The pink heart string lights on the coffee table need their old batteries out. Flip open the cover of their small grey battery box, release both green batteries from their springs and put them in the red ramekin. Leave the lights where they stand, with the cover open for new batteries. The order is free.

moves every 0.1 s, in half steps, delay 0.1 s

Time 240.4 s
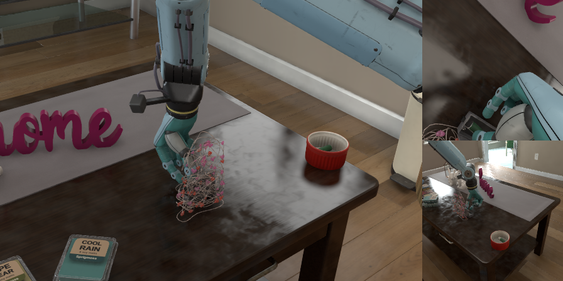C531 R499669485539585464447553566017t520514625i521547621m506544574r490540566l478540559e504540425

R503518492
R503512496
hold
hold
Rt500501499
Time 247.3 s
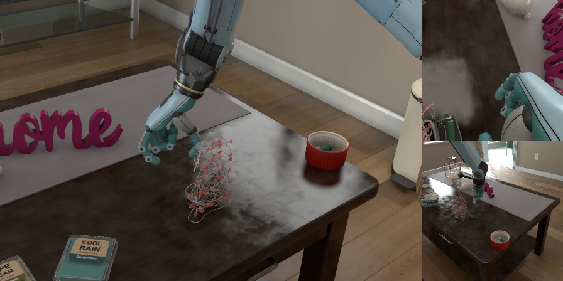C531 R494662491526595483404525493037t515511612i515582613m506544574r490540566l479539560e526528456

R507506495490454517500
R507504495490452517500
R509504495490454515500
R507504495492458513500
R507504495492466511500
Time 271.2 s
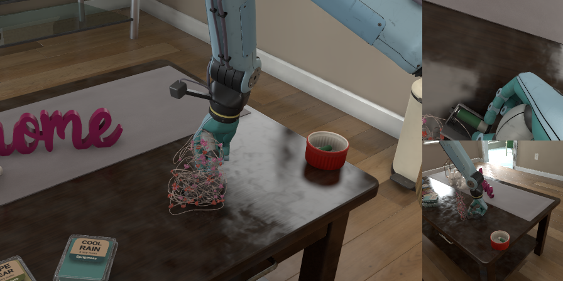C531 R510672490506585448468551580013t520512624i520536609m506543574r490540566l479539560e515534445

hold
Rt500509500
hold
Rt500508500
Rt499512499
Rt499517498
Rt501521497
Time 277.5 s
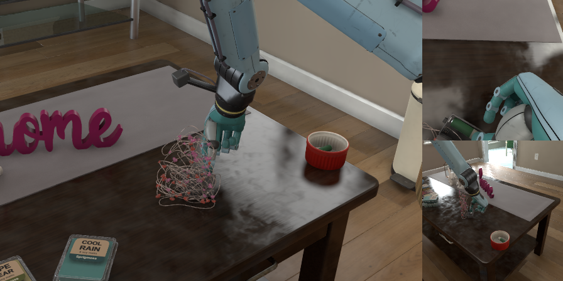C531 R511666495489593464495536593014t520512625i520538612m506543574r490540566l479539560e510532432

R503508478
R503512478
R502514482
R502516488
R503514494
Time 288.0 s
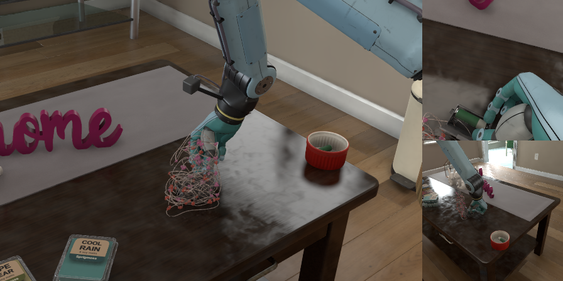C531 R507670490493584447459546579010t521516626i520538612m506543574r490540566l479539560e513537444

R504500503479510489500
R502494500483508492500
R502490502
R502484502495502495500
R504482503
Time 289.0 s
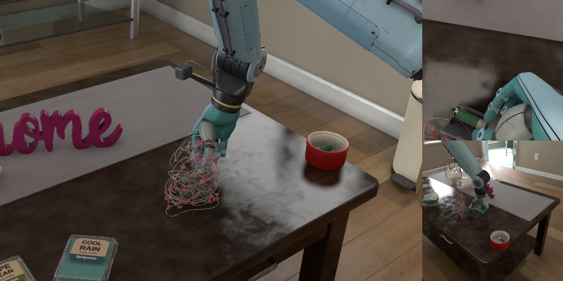C531 R507667491495577436467559574010t521516626i520538612m506543574r490540566l479539560e513537445

hold
R502484502504494499500
R505468509508486497500
R510446517517476496500
R523432525523470495500
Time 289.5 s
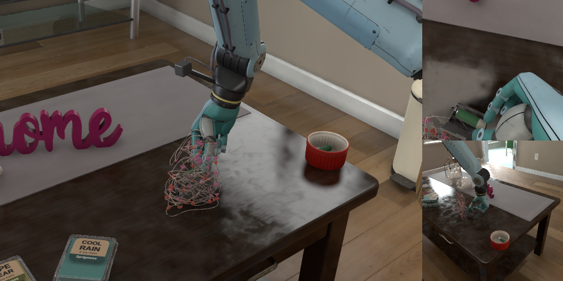C531 R508663493500580439464556574010t521516626i520538612m506543574r490540566l479539560e514534443

R552436535529474496500
R585448546533482498500
R613466549534490501500
R628476553534496501500
R636482552534500501500
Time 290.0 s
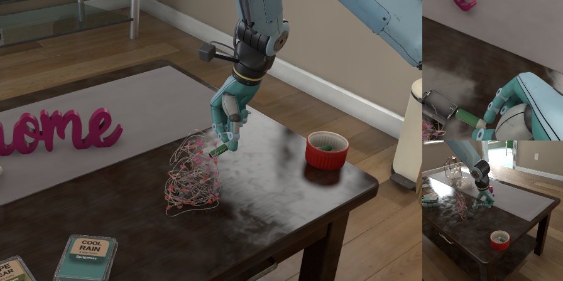C531 R524655502507591458455540580010t521516626i520538612m506543574r490540566l479539560e521524444

R638486553532502502500
R640486553532502502500e530502544
R640486555534502502500e520516545
R640486555534502502500e514528548
R640488555534502501500
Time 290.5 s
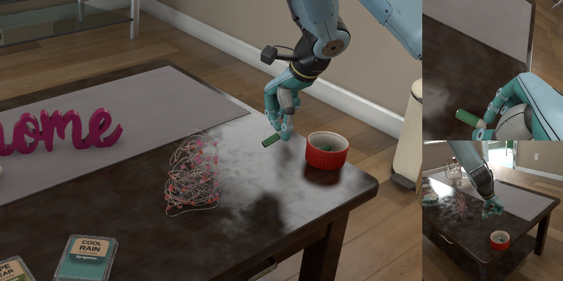C531 R551653514505598479456521587010t521516626i520538612m506543574r490540566l479539560e527524453

R638488555534502501500
R632494552534502501500
R607512542528500500500
R577536528523500497500e503578557
R545554514515500494500e485582538
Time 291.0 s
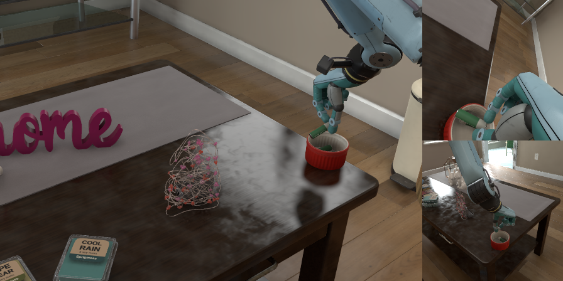C531 R574654524505600500456502590010t521516626i520538612m506543574r490540566l479539560e531534466

R522560505509500491500e475580523
R510550501507500493500
R504538501505500493500
R502528498
R502520498503500494500
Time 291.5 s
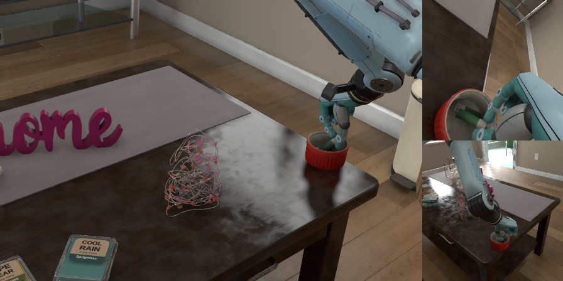C531 R577664526510599505456500590010t521516626i520538612m506543574r490540566l479539560e527546469

R502512498
hold
hold
hold
hold
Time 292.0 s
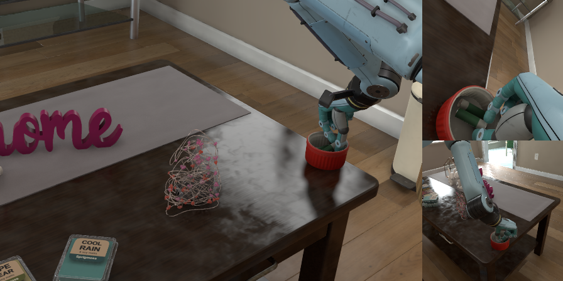C531 R577665526511599505456500590010t521516626i520538612m506543574r490540566l479539560e526548469

hold
Rt501495500i500503503
Rt501491499
Rt501489499i500503503
Rt499498500i500503503
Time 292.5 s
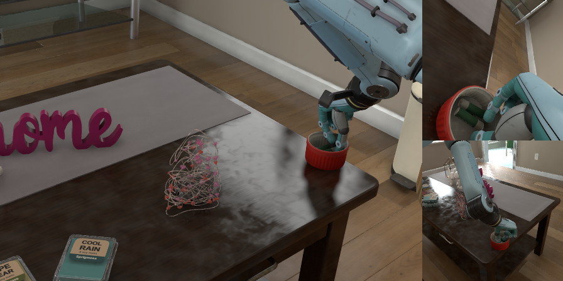C531 R577665526511599505456500590019t522508625i520541615m506543574r490540566l479539560e526548469

Rt499506500
Rt498510500
hold
Rt499503500i500500501
hold
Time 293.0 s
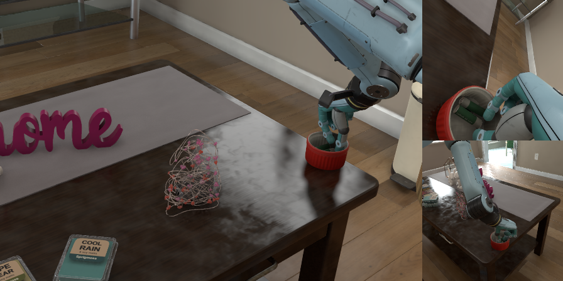C531 R577665526511599505456500590012t520516625i520543618m506543574r490540566l479539560e526548469

hold
R500488498t500500499
R500476498
R500458498502500498500
R500446500
R502446498e499456476
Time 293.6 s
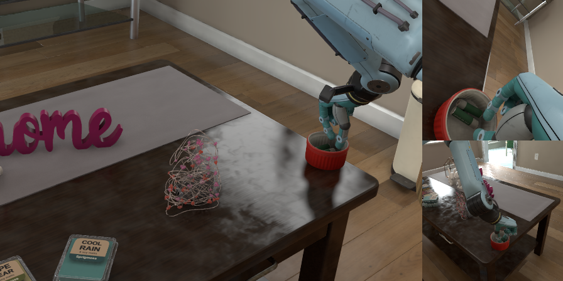C531 R577661525512599506456500590012t520516624i520543618m506543574r490540566l479539560e526544467

R502454500500500498500e503462480
R502470498
hold
hold
hold
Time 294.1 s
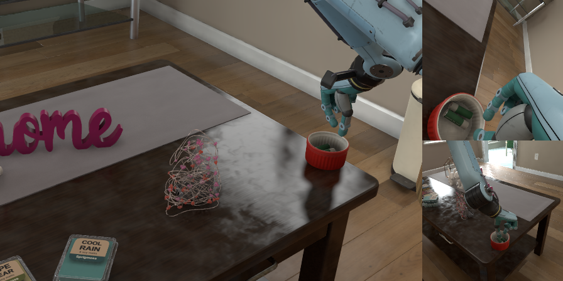C531 R577655526513599506456500590012t520516624i520543618m506543574r490540566l479539560e526539464

hold
R498488500t496490498i498532506
R498478502t495493492i495541497
R493460505t496500485i495529489
R491446507t500506485i498508486
R489436509t500503498i499502500m500500499
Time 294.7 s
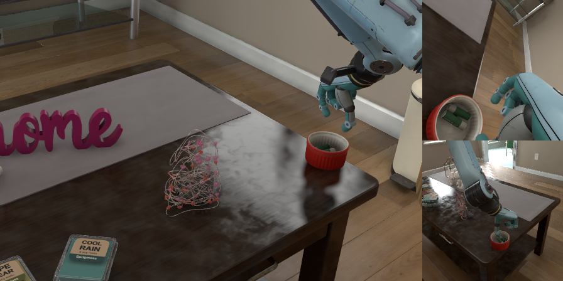C531 R576651526513599506456500590032t515513613i516578613m506543574r490540566l479539560e527534462

R489432511t500513496i501489497m500500497r500500498l500500498e513440465
R491440509t500501497i500499497m500501500r499500500l501500500
R493454505t500504498i501496498m500501500r500500499l501500500
R497472504t501495498i500505499m500500502r500500501l500500501
R500484502t500497499i500503499
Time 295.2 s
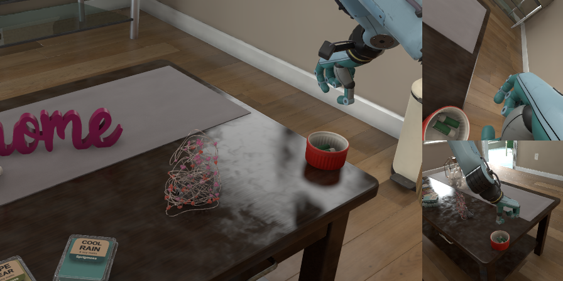C531 R574640528513599506456500590023t516520608i516574609m506544573r490540565l479539559e530524457

hold
hold
hold
hold
hold
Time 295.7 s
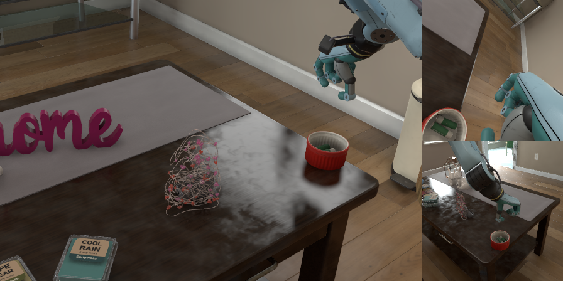C531 R574639528513599506456500590028t516517607i516577608m506543574r490540566l478539559e530524456

hold
hold
hold
hold
hold
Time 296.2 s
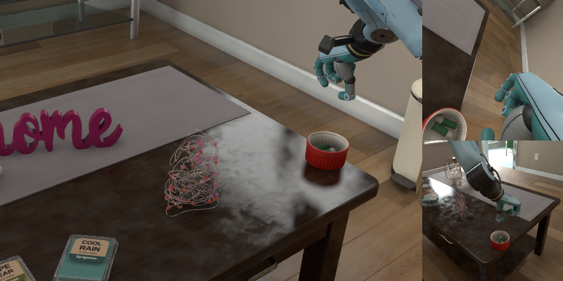C531 R574639528513599506456500590028t516517607i516577608m506543574r490540566l478539559e530524456

done
